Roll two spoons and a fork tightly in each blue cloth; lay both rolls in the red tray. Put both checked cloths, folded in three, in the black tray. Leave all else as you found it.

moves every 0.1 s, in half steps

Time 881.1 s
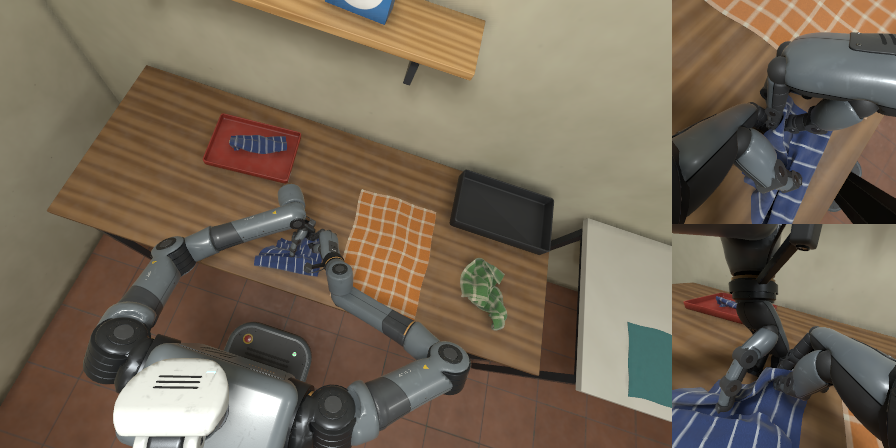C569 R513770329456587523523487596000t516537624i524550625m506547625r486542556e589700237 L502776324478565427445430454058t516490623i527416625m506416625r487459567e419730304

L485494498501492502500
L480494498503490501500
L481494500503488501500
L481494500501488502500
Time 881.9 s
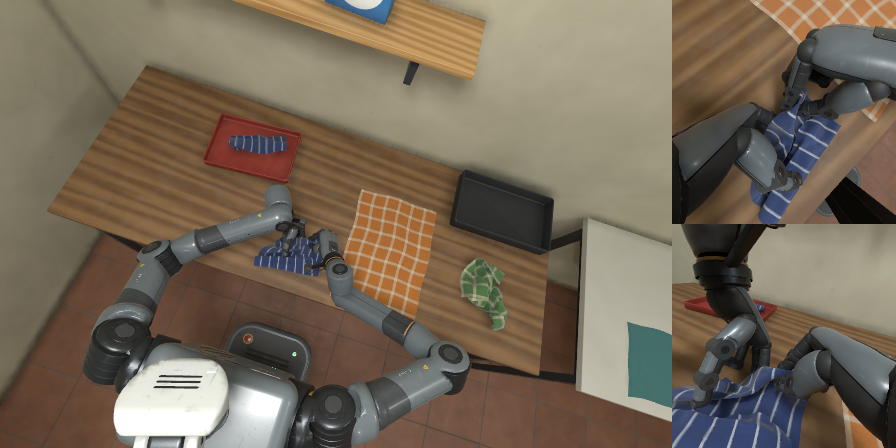C569 R513770329456587523523487596000t516537624i524550625m506547625r486542556e589700237 L495773324488567426455431444058t516490623i527416625m506416625r487459567e409732302

L483492503501484502500
L482492504502486503500
L483494503502486503500
R498500501497500499500 L487496501499488503500
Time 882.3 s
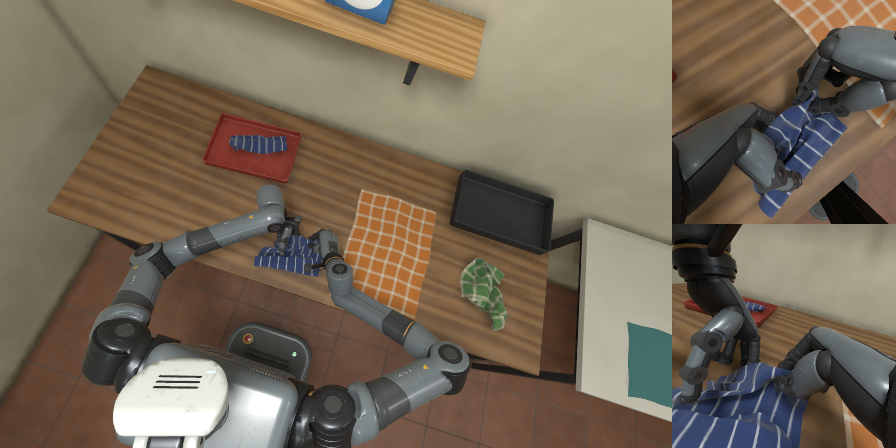C569 R513770329456587523523487596000t516537624i524550625m506547625r486542556e589700237 L491772325497568427464431438058t516490623i527416625m506416625r487459567e405733300

R497502502493498500500 L488498503498490501500
R494504506487496498500 L488498503500490500500
R494506506485494498500 L486496504501488502500
R493506507483494499500 L484496505501488502500e479498497
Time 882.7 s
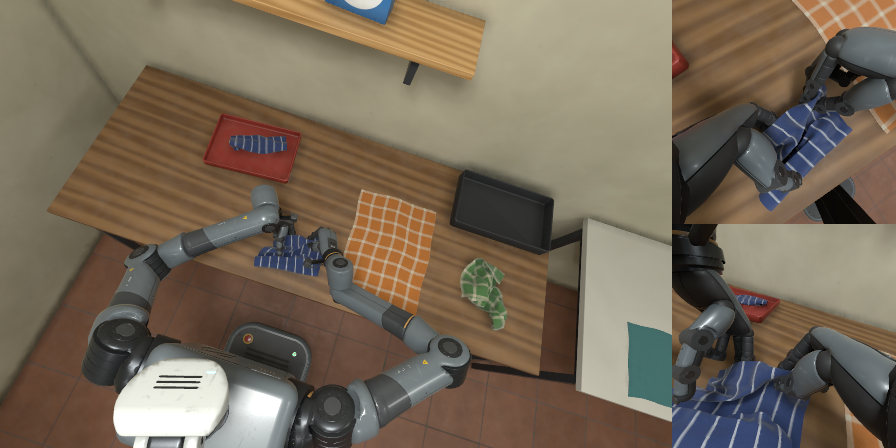C569 R512771330456589514520494598000t516537624i524550625m506547625r486542556e588696241 L489771325502568427470430435058t516490623i527416625m506416625r487459567e402734299

R494506506483496499500 L482496504500486500500
R494506506483496499500 L483498503500486500500
R494506506482494497500 L483496503501486502500
R494506506482494497500 L483496503501486502500
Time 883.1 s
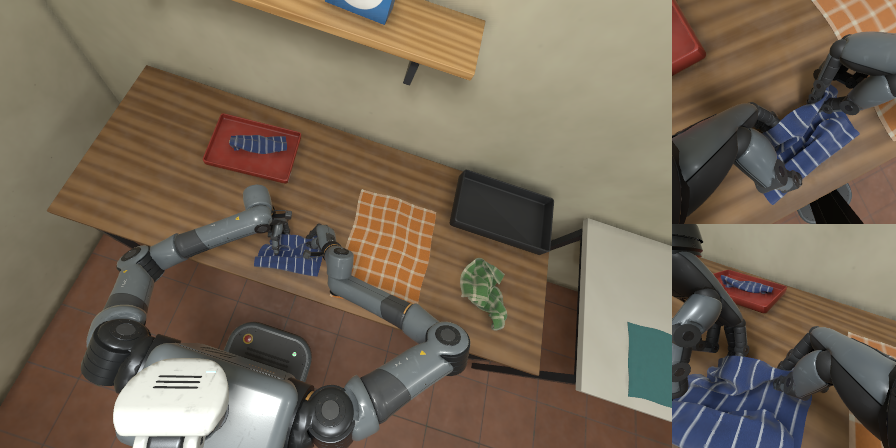C569 R511772331456590501517507598000t516537624i524550625m506547625r486542556e586689248 L485771326510568428477431432058t516490623i527416625m506416625r487459567e397734298

R495506508483496499500 L484496505498488501500
R496504505485496498500 L486498504498488501500
R496504505487496498500e483466529 L488498503501490502500
R498502504490496499500 L491498501501492502500
